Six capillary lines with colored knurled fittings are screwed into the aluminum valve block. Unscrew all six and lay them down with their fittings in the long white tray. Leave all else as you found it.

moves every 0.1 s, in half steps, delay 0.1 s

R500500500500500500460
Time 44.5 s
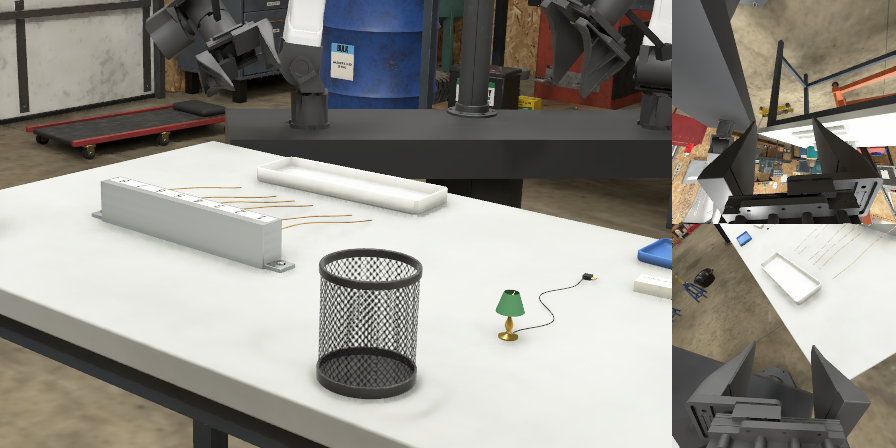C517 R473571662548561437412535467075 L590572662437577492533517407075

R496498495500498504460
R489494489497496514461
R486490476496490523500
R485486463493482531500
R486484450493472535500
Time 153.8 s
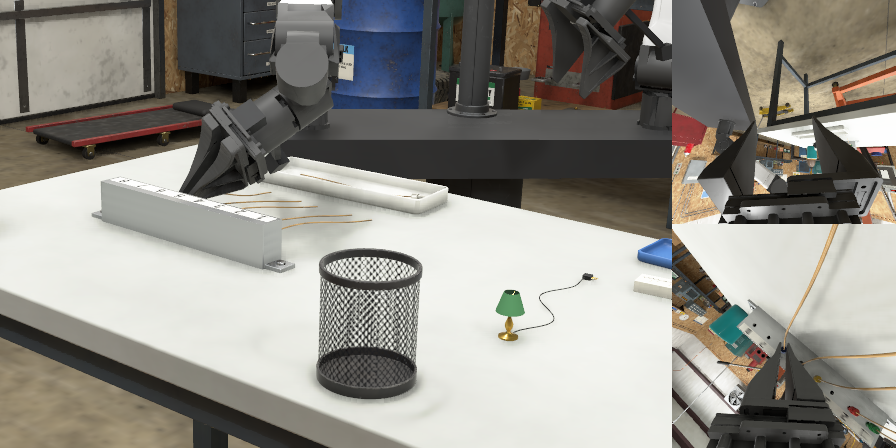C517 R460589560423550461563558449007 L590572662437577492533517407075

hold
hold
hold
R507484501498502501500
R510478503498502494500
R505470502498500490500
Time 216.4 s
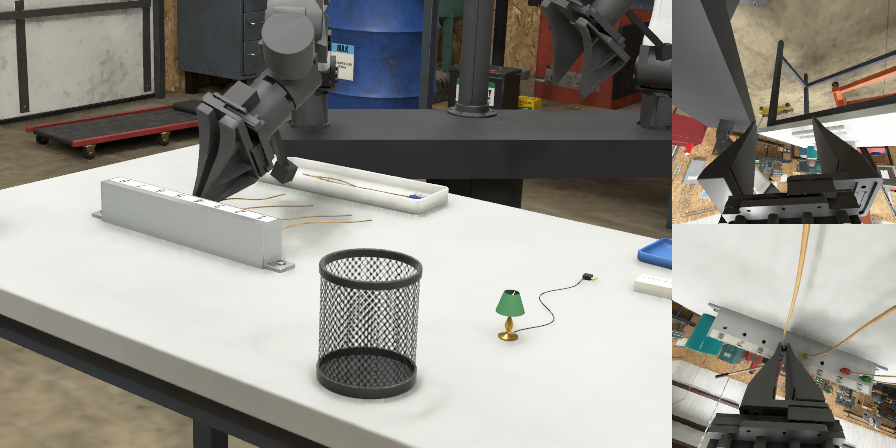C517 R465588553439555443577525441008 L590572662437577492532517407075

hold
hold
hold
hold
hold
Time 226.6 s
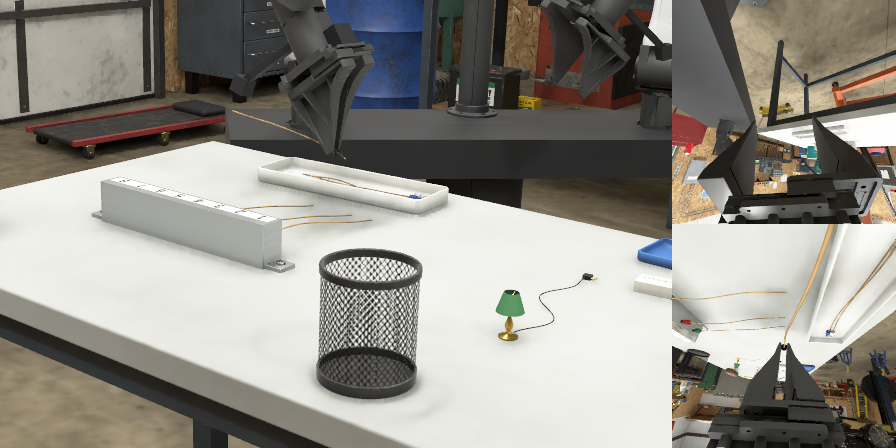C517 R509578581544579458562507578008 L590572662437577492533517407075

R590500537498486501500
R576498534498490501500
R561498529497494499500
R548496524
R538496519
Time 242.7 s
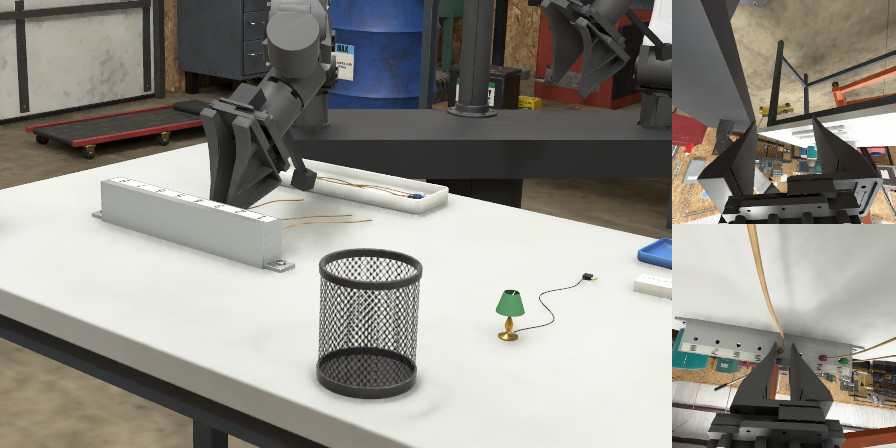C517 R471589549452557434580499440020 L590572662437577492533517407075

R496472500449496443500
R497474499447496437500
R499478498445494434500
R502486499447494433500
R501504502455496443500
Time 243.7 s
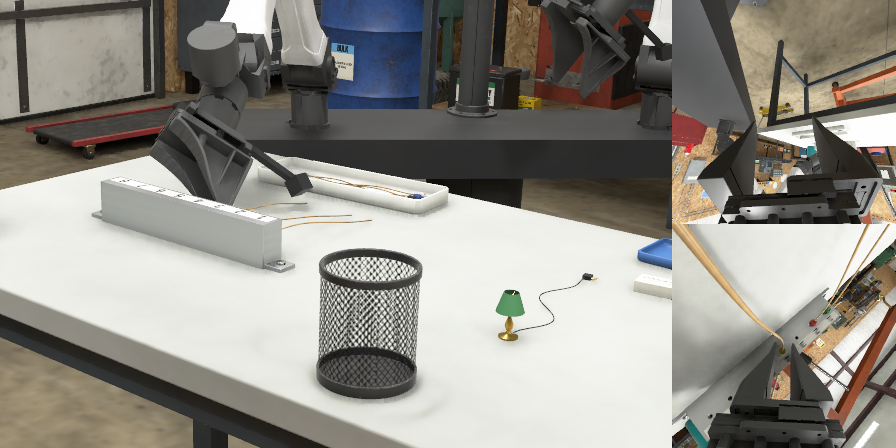C517 R471588548484539409561432460008 L590572662437577492533517407075

R493512499580508601500
R493506499580508606500
R496504500564506584500
R498500501542504556512
R504490500515502522500
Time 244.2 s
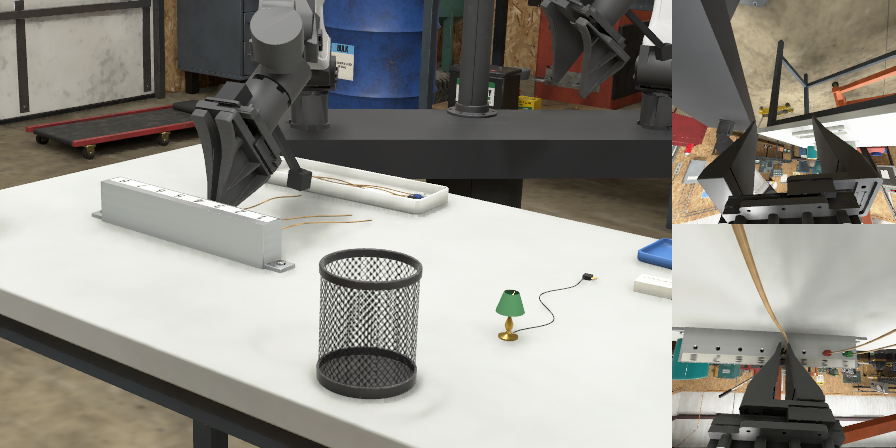C517 R470589548447557437579507440009 L590572662437577492533517407075

R504480500491500495500
R506482500481498480500
R506482504472496468500
R502478504466496460500
R498474501456498451500
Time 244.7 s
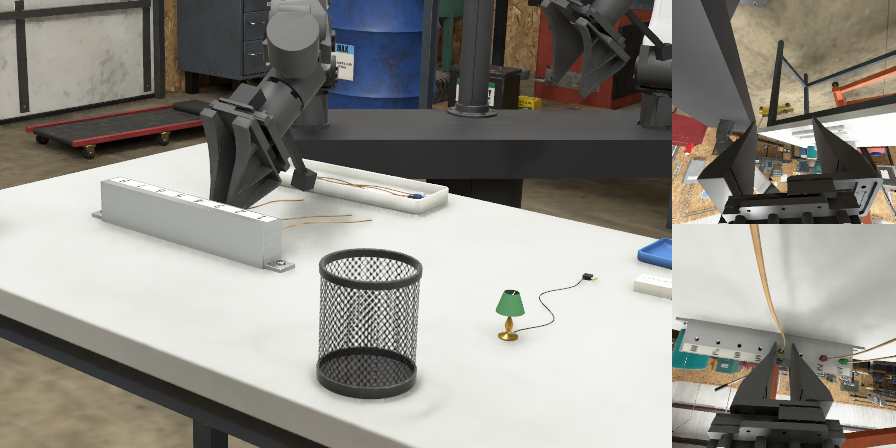C517 R471589549452557434580499440020 L590572662437577492532517407075

R497472497449498443500
R498474496446496436500
R499478498444494432500
R500484500445494434500
R502504504455496443500
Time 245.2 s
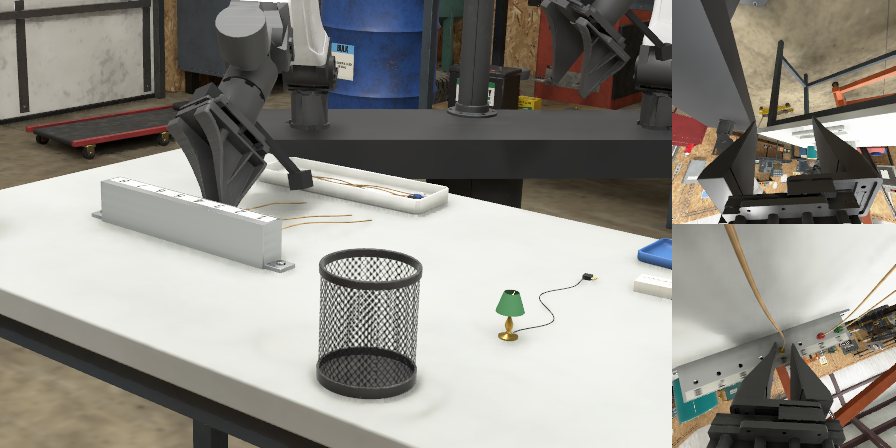C517 R471588548477547415569446452020 L590572662437577492533517407075

R503514503469498456500
R500494494485500484500
R497480488504502516480
R491502493535504549500
R494520496561506577500
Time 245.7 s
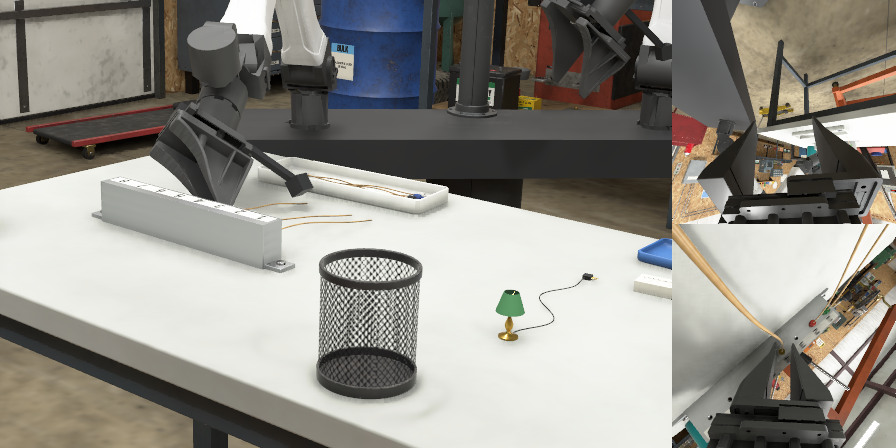C517 R472588548485538409560430461008 L590572662437577492533517407075

R497516497575506595500
R497512497575506599500
R498510501565504586500
R499510503550504566500
R501508502534502540500
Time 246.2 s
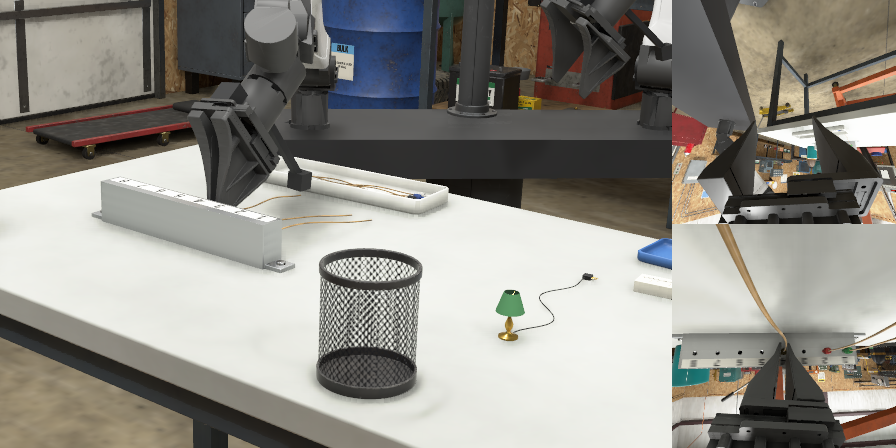C517 R470589548450557435580502440007 L590572662437577492533517407075

R504508500
hold
hold
hold
hold
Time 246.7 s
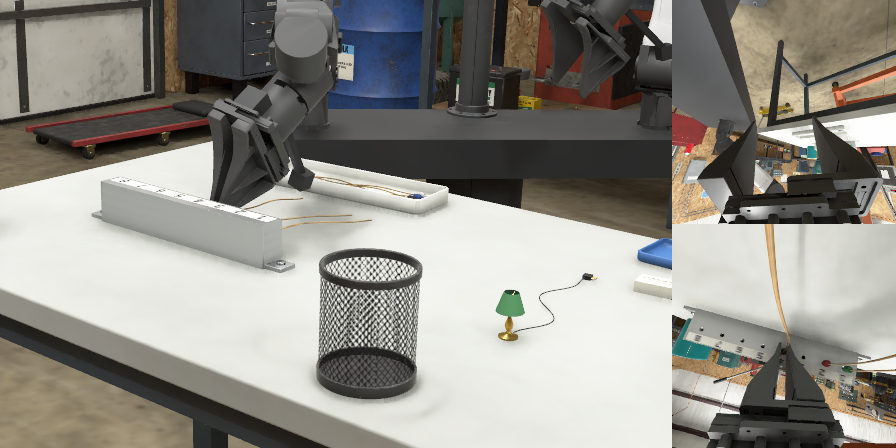C517 R471589549442556441578517440007 L590572662437577492533517407075

hold
hold
hold
hold
hold
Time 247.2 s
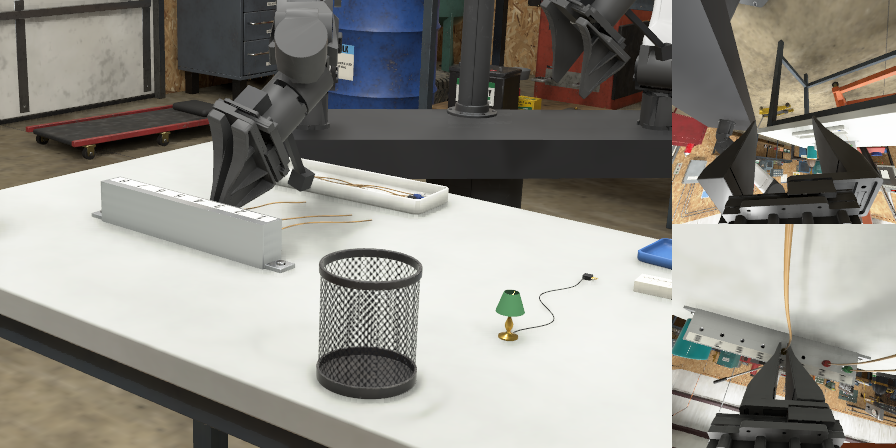C517 R471589549443556441578517440007 L590572662437577492533517407075

hold
R499494498493500494512
R499482498485500484500
R504478498476498473500
R502476504471496466500
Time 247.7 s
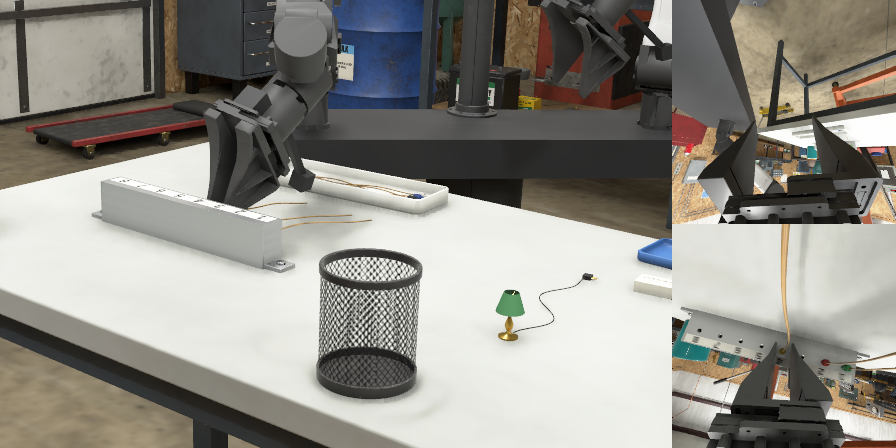C517 R471589548445557438579511440019 L590572662437577492533517407075

R496470502462498459500
R493468499454498452500
R497470497449498443500
R501474497446496436500
R503480501444494432500
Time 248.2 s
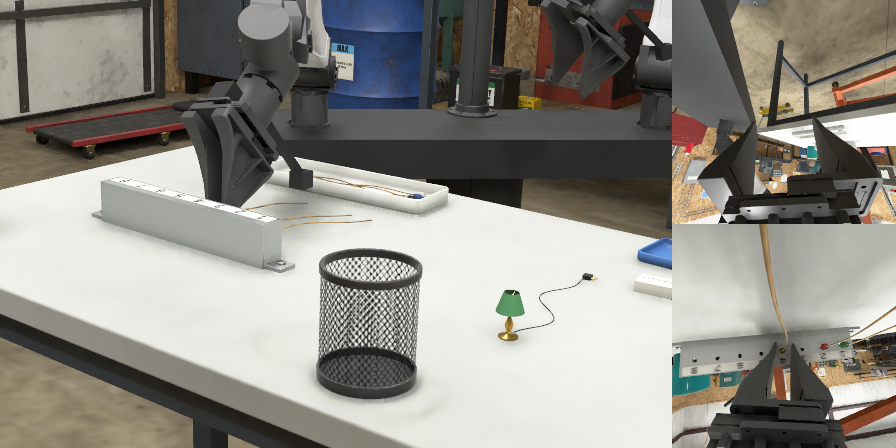C517 R471588548466553423577469444019 L590572662437577492533517407075

R503484501445494434500
R502502504455496443500
R502512504469498456500
R500494496487500488500
R499484492508502519480
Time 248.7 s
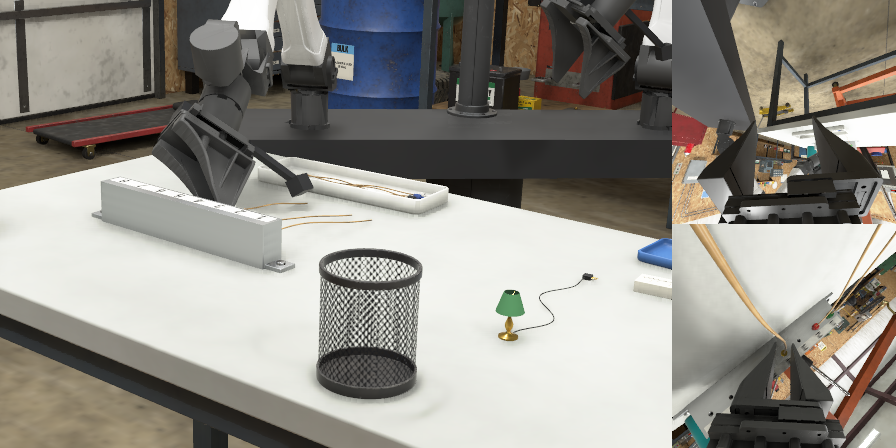C517 R472588549487536408557426463019 L590572662437577492533517407075

R493506494540504555500
R497522497566506583500
R498516496580508601500
R498508496581508605500
R498506501563506582500
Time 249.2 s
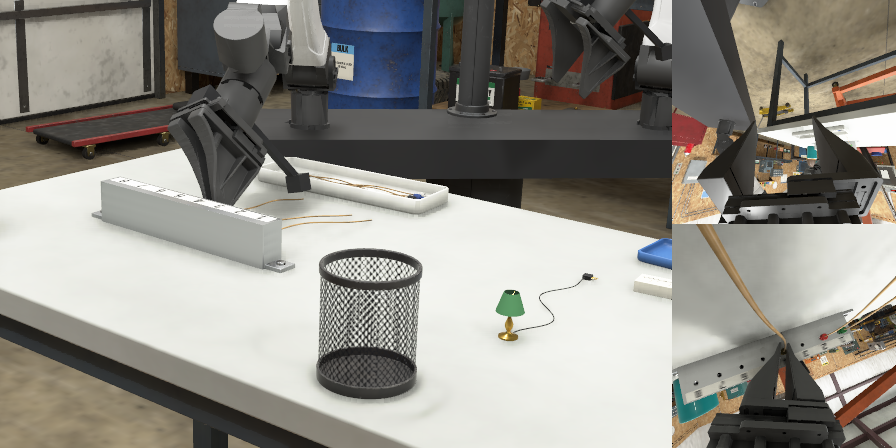C517 R471589548461555426579477442007 L590572662437577492533517407075

R500502500541502553512
R504492500512500519500
R506480500493500494500
R506480500481498480500
R505480502472498468500
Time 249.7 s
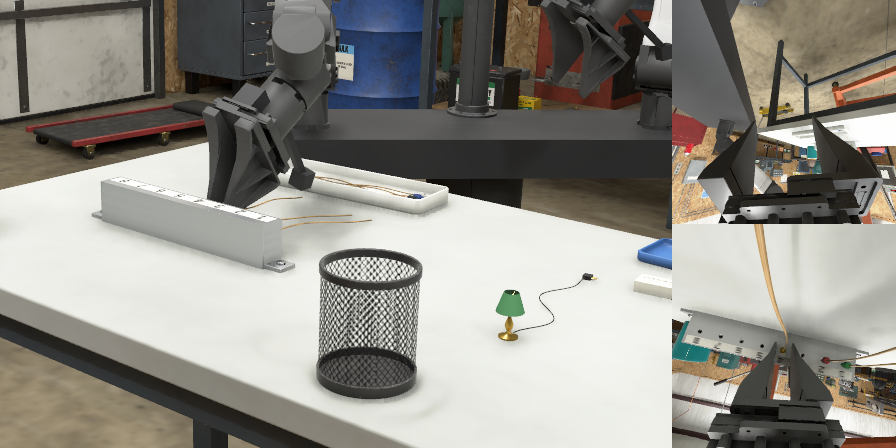C517 R471589548446557438579510440019 L590572662437577492533517407075

R501476502465498460500
R497472499457498453500
R497472499449496443500
R498474501446496436500
R498478501444494432500
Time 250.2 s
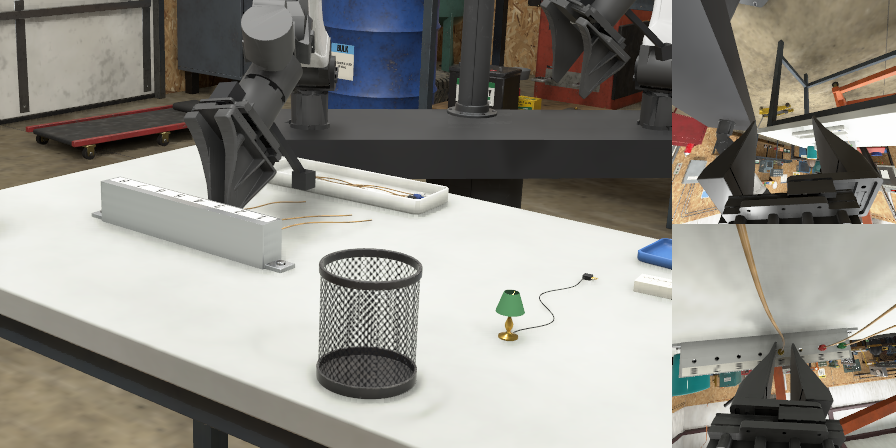C517 R471588549466553422577468445019 L590572662437577492533517407075

R498484501445494434500
R499504503455496443500
R499514503469498456500
R498494494486500486500
R496482491508502519480
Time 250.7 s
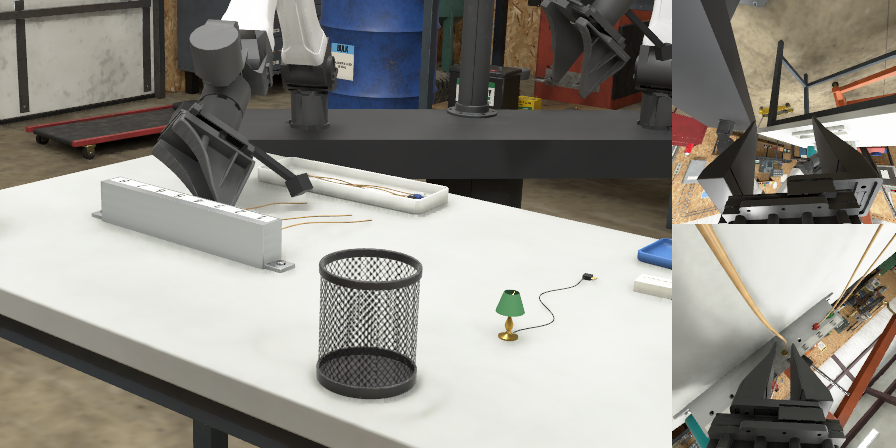C517 R472588549487536408557426463019 L590572662437577492533517407075

R491502493540506555500
R492518497566506583500
R495516498580508601500
R494508496581508605500
R497506499565506586500
